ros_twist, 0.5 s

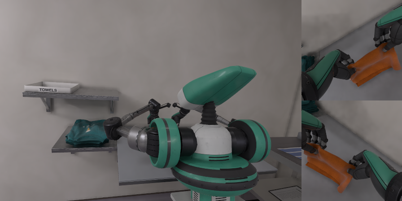R 599 -59 935, -15 19 -97, 98 14 -12, 2, tips 18 41 124, 24 58 126, 3 57 125, -12 49 120, -28 53 109. L 584 76 936, -10 -21 -97, -99 2 10, 2, tips 18 -42 123, 23 -60 125, 3 -58 125, -12 -53 120, -27 -55 109. Base. Camera -509 410 1354, 95 -24 -19, -22 -97 9

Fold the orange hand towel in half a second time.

right_twist: {linear: {x: -0.007, y: -0.005, z: -0.005}, angular: {x: 0.00, y: 0.00, z: 0.06}}
right_gripper: {position: 0.000}
right_thumb: {thumb_x: 0.000, thumb_y: 0.000, thumb_z: 0.000}
right_index: {index_x: 0.000, index_y: 0.000, index_z: 0.000}
right_middle: {middle_x: 0.000, middle_y: 0.000, middle_z: 0.000}
right_ring: {ring_x: 0.000, ring_y: 0.000, ring_z: 0.000}
right_little: {little_x: 0.000, little_y: 0.000, little_z: 0.000}
left_twist: {linear: {x: -0.012, y: -0.006, z: -0.005}, angular: {x: 0.00, y: 0.00, z: 0.05}}
left_gripper: {position: 0.000}
left_thumb: {thumb_x: 0.000, thumb_y: 0.000, thumb_z: 0.000}
left_index: {index_x: 0.000, index_y: 0.000, index_z: 0.000}
left_middle: {middle_x: 0.000, middle_y: 0.000, middle_z: 0.000}
left_ring: {ring_x: 0.000, ring_y: 0.000, ring_z: 0.000}
left_little: {little_x: 0.000, little_y: 0.000, little_z: 0.000}
cmd_vel: {linear: {x: 0.000, y: 0.000}, angular: {z: 0.000}}
